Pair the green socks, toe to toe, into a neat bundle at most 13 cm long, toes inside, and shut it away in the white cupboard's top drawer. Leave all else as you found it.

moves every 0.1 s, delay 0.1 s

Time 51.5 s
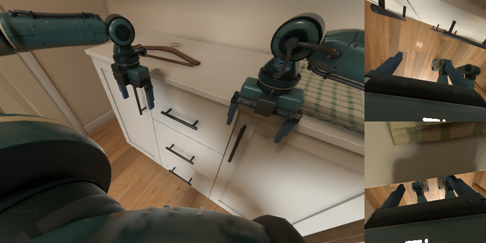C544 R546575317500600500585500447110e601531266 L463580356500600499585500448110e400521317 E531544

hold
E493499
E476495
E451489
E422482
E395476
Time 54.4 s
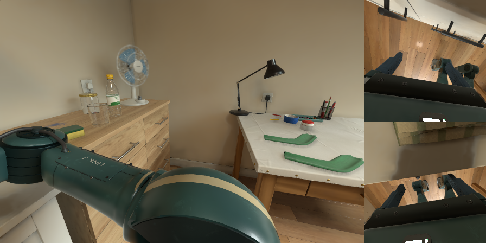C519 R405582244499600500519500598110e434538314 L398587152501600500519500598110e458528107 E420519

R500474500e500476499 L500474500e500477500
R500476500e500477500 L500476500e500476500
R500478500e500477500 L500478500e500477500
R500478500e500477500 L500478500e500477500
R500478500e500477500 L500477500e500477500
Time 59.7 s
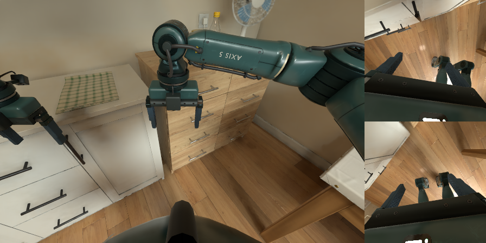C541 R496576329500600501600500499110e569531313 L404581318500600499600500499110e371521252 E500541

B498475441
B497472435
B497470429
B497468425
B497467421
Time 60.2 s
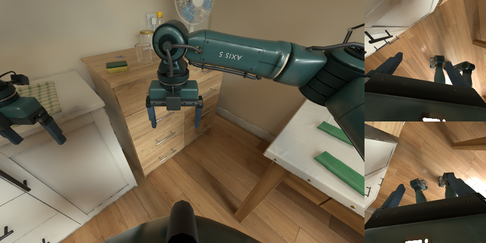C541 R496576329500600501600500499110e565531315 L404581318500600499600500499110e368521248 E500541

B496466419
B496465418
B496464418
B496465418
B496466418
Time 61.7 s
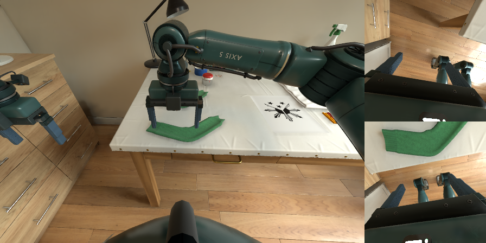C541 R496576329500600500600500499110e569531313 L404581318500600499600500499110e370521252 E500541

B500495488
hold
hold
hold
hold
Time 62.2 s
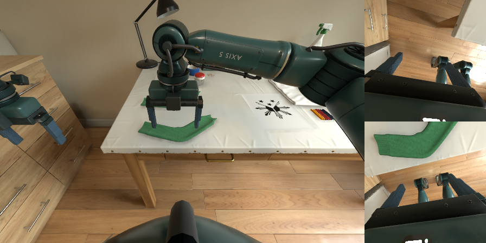C541 R496576329500600501600500499110e569531313 L404581318500600499600500499110e371521252 E500541

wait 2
R499500499499500501500
R497500496498501502500
R496500493497503504500e505499499
R494499490495504506500e505498499
R492498488493505508500e506499499
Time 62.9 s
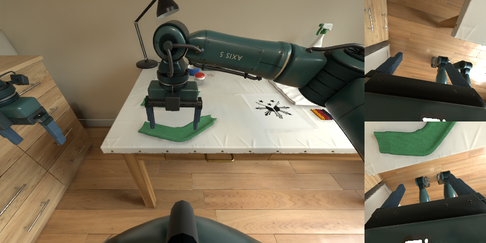C541 R494576327496600497600504496110e571531312 L404581318500600499600500499110e371521252 E500541

R489497485491506510500e509498498
R487495481489508511500e510499498
R486492479486510512500e510500498
R484488477484512514500e513499497
R483484476482514515500e516499496
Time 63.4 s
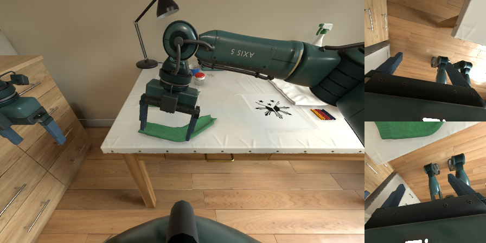C541 R488574318477596482596519482110e574531312 L404581318500600499600500499110e370521252 E500541

R482478475480515515500e515499496
R481473476477517515500e516498495
R481468478473519515500e518498494
R483463482470521515500e518500494
R484457488468523515500e520502493
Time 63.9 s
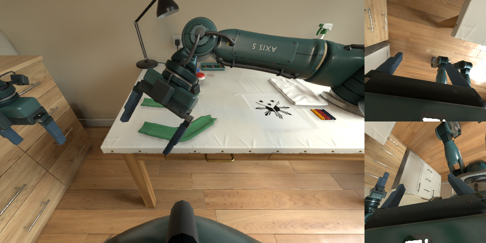C541 R479561305444572460577529444110e583530309 L404581318500600499600500499110e371521252 E500541

R487453494465524514500e520501492
R490451502462525513500e520500491
R493450511459526512500e521500490
R498452520456526511500e521500489
R503457529454526510500e520502489
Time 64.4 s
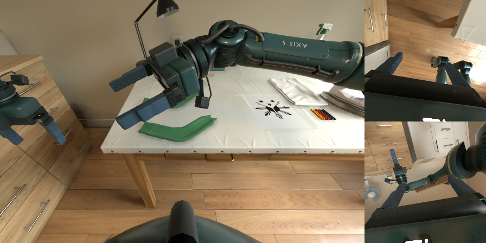C541 R472536304411526461538491408110e593529304 L404581318500600499600500499110e370521252 E500541

R509464537452527509500e523503487
R516473544450528509500e522502486
R522484550449528508500e522502485
R528496554448529508500e521504485
R535509555449530507500
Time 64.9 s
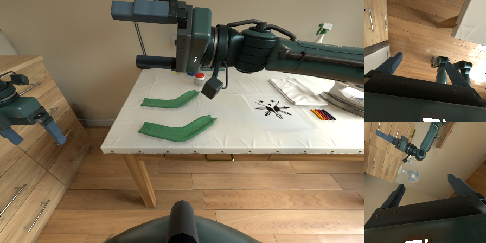C541 R478519325400493506502419441110e605529297 L404581319500600499600500499110e370521252 E500541

R542521552450531506500
R548530546453531505500e518506484
R552538538456530503500e516508485
R554544528459529501500e515506485
R554545517462528500500e513505486
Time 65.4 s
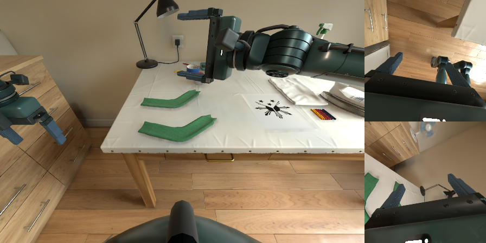C541 R505533352424519563506406534110e616532286 L404581318500600499600500499110e370521252 E500541

R554546507465527498500e513505486
R554544498467525497500e511503486
R552542490468524496500e511505487
R549538482470522495500e509504488
R545535475472519494500e508502488
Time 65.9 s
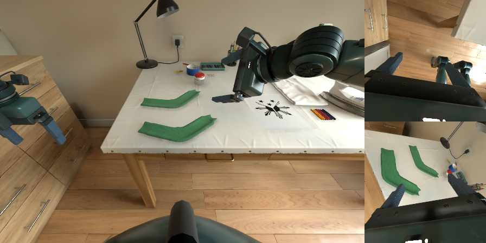C541 R534557352459563565531442576110e623535279 L404581318500600499600500499110e370521252 E500541

R542529470473517493500e508503489
R539524467475515493500e506502490
R535521466476513493500e506504491
R531516466478511494500
R528512467480510494500
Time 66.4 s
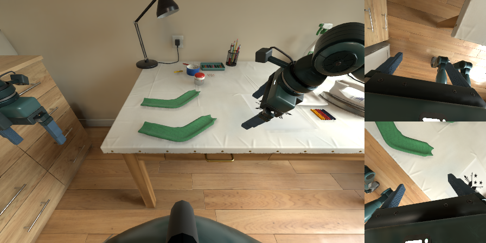C541 R553570336481590540549473583110e626536274 L404581318500600499600500499110e370521252 E500541

R524508468483508494500
R521506471485507494500
R518503475487506494500
R515501479489504495500
R512501482490503496500
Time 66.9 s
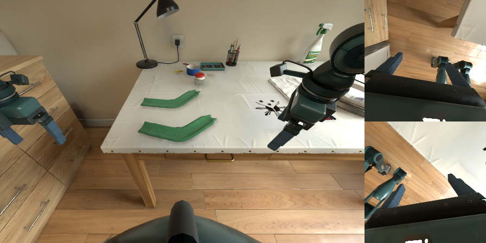C541 R566574319495599512560493580110e628537269 L404581318500600499600500499110e370521252 E500541

R509501486492502497500
R506500490495502498500
R504500495
R502500498499500500500
hold
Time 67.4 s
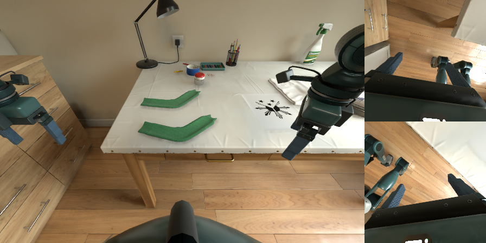C541 R571574312500600500563500578110e629537267 L404581318500600499600500499110e371521252 E500541

hold
hold
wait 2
L499500499
L498500499
L497500498
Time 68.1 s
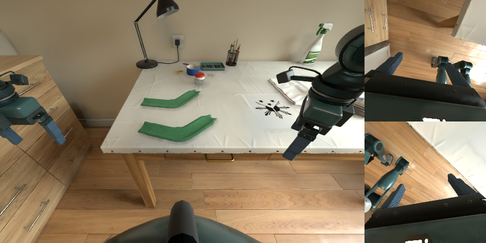C541 R571574312500600500563500578110e629537267 L404581318500600499600500499110e370522252 E500541

L497499497500500499500e498502494
Re500503502 L496499495e498501491
L495500494500500499500e498503492
L495500494500499498500e497506491
L496500494501500498500e497507490
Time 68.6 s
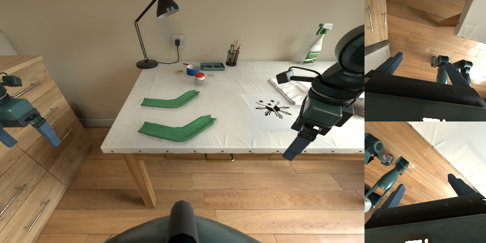C541 R571575312500600500563500578110e629538267 L402581316502600499600498499110e369523249 E500541

L496501493501501498500e497509490
L497502493500501497500e496511489
L498503493500501497500e497511492
L501503493500502496500e497512492
L503503493500503496500
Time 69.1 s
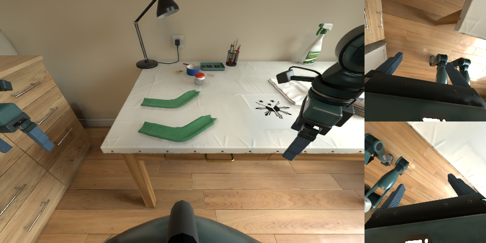C541 R571575312500600500563500578110e629538267 L400582313507600500600493498110e367529243 E500541

L505504494500504496500
L507504496501506496500e498517499
L509504497501507496500e498519501
L512504498501508495500e498519503
L514504499501508496500e498517505
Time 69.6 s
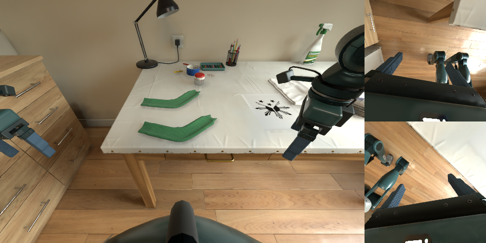C541 R571575312500600500563500578110e629538267 L405584310517599500598484486110e366539242 E500541

L516502501501509496500
L517501501501510497500
L518500502501512498500
L519499503501512498500
L519498503502512499500e502510516
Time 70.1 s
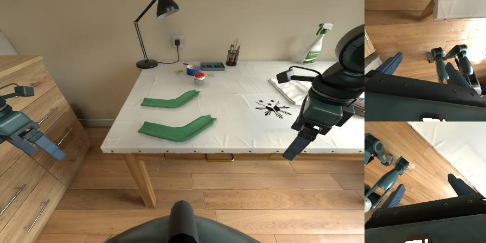C541 R571574312500600500563500578110e629538267 L415584311522598498592479466110e367550249 E500541

L518497503502513500500e501494514
L518495503502513501500e501490515
L517495504502513502500e502494517
L515494503502512503500e502495516
L514493502502512503500e503495516
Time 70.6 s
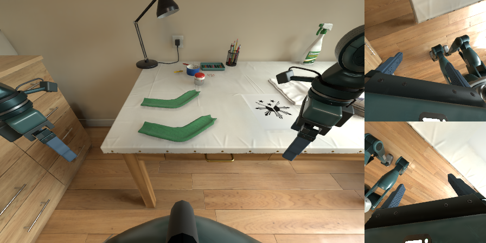C541 R571575312500600500563500578110e629538267 L424582312518598497582483445110e368548257 E500541

L512493502502511504500e504493517
L510493502502510504500e504493515
L509493501502510505500e504493514
Re500498499 L507494501502509505500e504491512
L506494501501508505500e504489510
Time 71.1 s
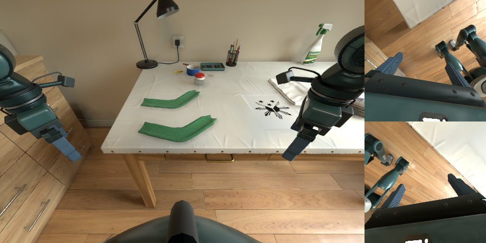C541 R571575312500600500563500578110e629538267 L429578313509600498570492429110e370544265 E500541

L505494501501507504500e504490509
L503494501501506504500e502492506
L502495500501505504500e503492506
L502496500501503503500e503493505
L501497500501502502500e502496503
